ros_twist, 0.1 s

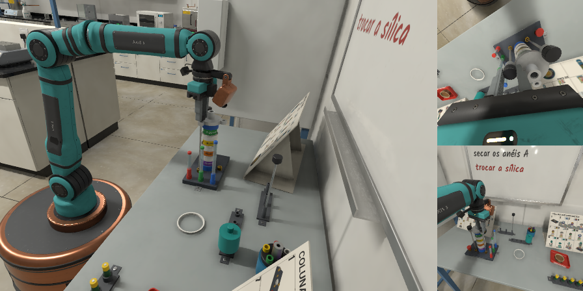R 674 -39 249, 0 0 -100, 30 95 0, 26. Camera 855 -831 588, -12 87 -49, 98 18 7

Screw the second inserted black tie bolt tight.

twist: {linear: {x: 0.000, y: 0.000, z: 0.000}, angular: {x: 0.00, y: 0.00, z: -2.03}}
gripper: {position: 0.018}
